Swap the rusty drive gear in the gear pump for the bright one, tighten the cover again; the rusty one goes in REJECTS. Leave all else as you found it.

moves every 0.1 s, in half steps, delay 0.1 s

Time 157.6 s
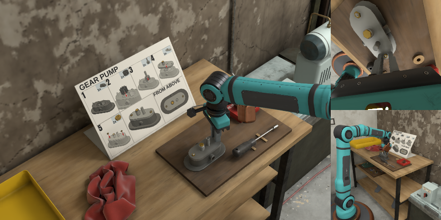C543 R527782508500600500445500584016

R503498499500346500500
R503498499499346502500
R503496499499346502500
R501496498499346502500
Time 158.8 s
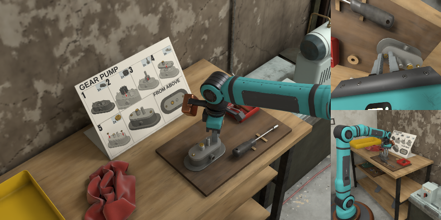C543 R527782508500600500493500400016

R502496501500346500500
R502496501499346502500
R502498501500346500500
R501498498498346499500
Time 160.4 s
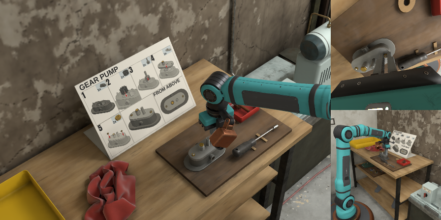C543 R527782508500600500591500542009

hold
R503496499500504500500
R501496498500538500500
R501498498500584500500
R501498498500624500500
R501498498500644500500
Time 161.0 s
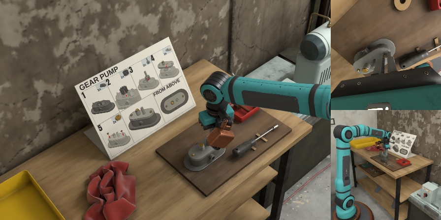C543 R527782508500600500598500520009

R503498499500650500500
R503498499500652500500
R503498499502652501500
R503496499502654501500
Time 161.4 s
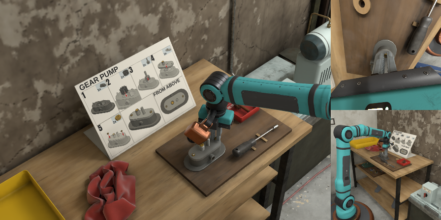C543 R527782508500600500582499443009

R503496499502654501500
R503496499500654500500
R503496499500654500500
R503496499500654500500
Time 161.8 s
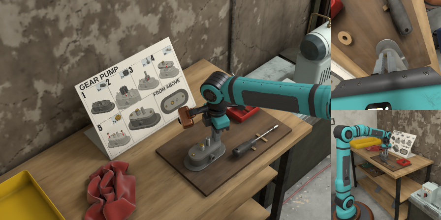C543 R527782508500600500513500401009

R503496499501654498500
R503496499501654498500
R503496499501654498500
R503496499501654498500
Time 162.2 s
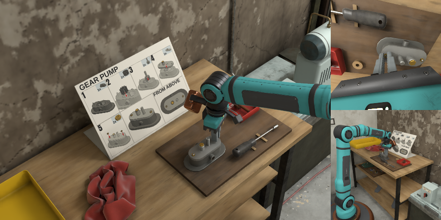C543 R527782508500600499436499423009

R503496499501652498500
R503496499501652498500
R503496499501654498500
R503496499501654498500
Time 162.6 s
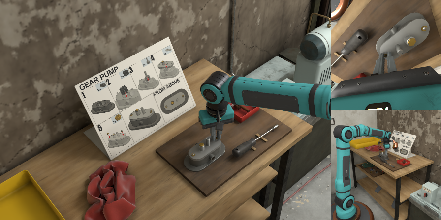C543 R527782508500600500400500496009

R503496499500654500500
R503496499500654500500
R501496498500654500500
R501496498498654499500
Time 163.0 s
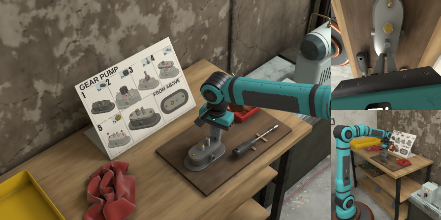C543 R527782508500600500430499571009

R501496498498652499500
R503496499498624499500
R503496499500580500500
hold
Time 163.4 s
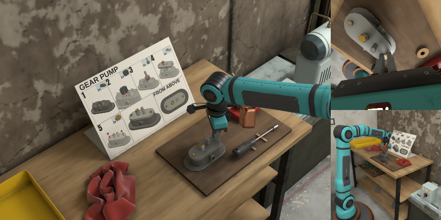C543 R527782508500600500499500600009

hold
hold
hold
R503496499500500500515
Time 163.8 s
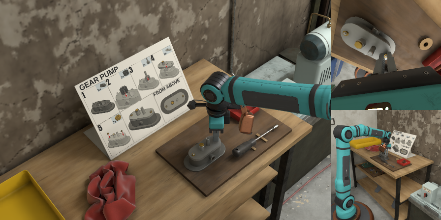C543 R527782508500600500509500600009

R501496498500500500507
hold
hold
R501498498500490500500
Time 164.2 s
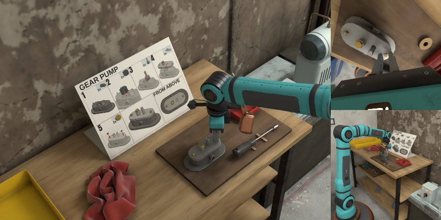C543 R527782508500600500509500600016

R503498499500450500500
R503498499500404500500
R503498499500368500500
R501498498500352500500
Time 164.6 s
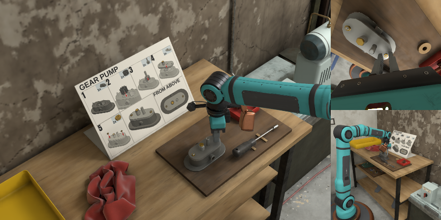C543 R527782508500600500480500598016

R501498498500348500500
R501498498500346500500
R502498501500346500500
R502498501502346501500
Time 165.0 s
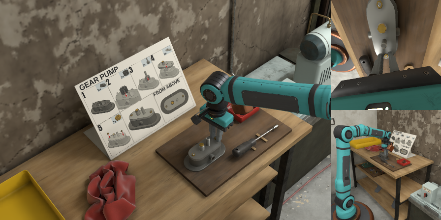C543 R527782508500600500415501553016

R503498499501346503500
R501498498499348502500
R501496498499348502500
R501498498500348500500
